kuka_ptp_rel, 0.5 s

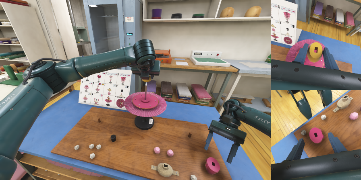R joints 78 30 -89 53 -62 111 -131, 464 -214 86, -66 28 -70, 39 92 0, 68. L joints 101 31 -82 97 -126 87 72, 606 125 331, 75 9 -65, 14 -99 1, 43. Torso joints 391. Base. Camera 116 28 526, 83 27 -49, 30 -95 0

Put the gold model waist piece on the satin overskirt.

R: PTP_REL {A1 -0.01, A2 -0.05, A3 -0.01, A4 -0.09, A5 -0.01, A6 0.02, A7 -0.04}
L: PTP_REL {A1 -1.26, A2 0.26, A3 -0.62, A4 0.57, A5 -1.24, A6 -0.79, A7 0.82}
L: GRIP(32.7)
